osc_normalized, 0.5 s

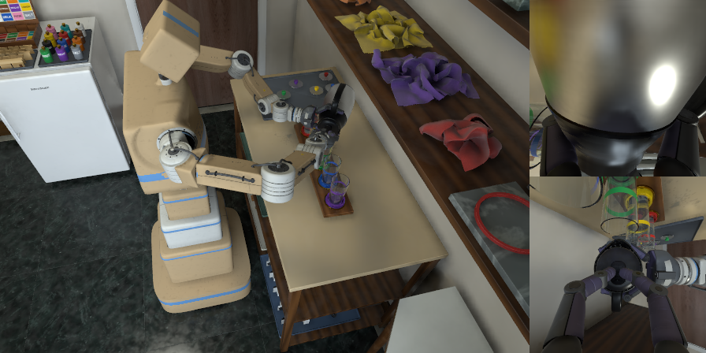R 574 -76 231, 50 74 -45, -82 57 0, 5, tips 0 -11 146, 0 10 146. L 637 -30 229, 86 -51 4, 8 21 97, 75, tips 0 45 145, 0 -46 145. Base. Camera 100 -1020 1205, 15 62 -77, 97 -22 2

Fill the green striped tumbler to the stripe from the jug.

[0.001, 0.010, 0.001, 0.000, 0.000, 0.000, 0.89, 0.000, 0.000, 0.000, 0.000, 0.006, 0.005, 0.002, 0.011, -0.006, 0.000, 0.000, 0.000, 0.04, 0.000, 0.000, 0.000, 0.000, 0.000, 0.000, 0.000, 0.000, 0.000]
